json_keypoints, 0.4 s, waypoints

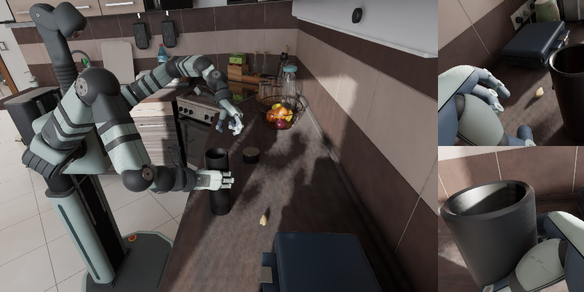R 545 -142 983, 18 83 -53, 98 -20 1, 66, tips 12 -5 105, 18 73 105, 4 75 106, -10 73 102. L 568 -38 1068, -19 -41 -89, -84 54 -7, 26, tips 13 -13 92, 14 -66 92, 5 -37 61, -8 -34 54. Camera 642 -738 1431, -13 86 -50, 99 11 -7
{"right": {"points": [523.7, -241.6, 1047.2, 502.8, -133.6, 982.8, 587.0, -150.9, 984.0], "thumb": [12.5, -4.9, 104.7], "index": [17.9, 72.5, 105.5], "middle": [3.6, 74.8, 105.7], "ring": [-10.3, 72.9, 102.4]}, "left": {"points": [590.3, 11.6, 1174.7, 548.5, -25.2, 1066.0, 587.1, -49.8, 1069.1], "thumb": [13.2, -12.7, 91.8], "index": [13.5, -65.7, 91.8], "middle": [5.5, -36.8, 61.3], "ring": [-8.5, -33.7, 54.2]}}

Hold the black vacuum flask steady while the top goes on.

{"right": {"points": [524.4, -240.6, 1046.4, 510.5, -134.1, 982.2, 580.2, -148.4, 982.8], "thumb": [11.9, 20.2, 106.7], "index": [16.9, 55.3, 103.9], "middle": [3.8, 65.8, 104.7], "ring": [-10.3, 68.3, 102.2]}, "left": {"points": [607.8, 117.3, 1114.7, 558.6, 57.9, 1016.1, 626.3, 35.6, 1021.6], "thumb": [13.7, 6.9, 104.4], "index": [12.6, -81.6, 105.9], "middle": [5.5, -36.9, 61.9], "ring": [-8.5, -33.4, 54.9]}}
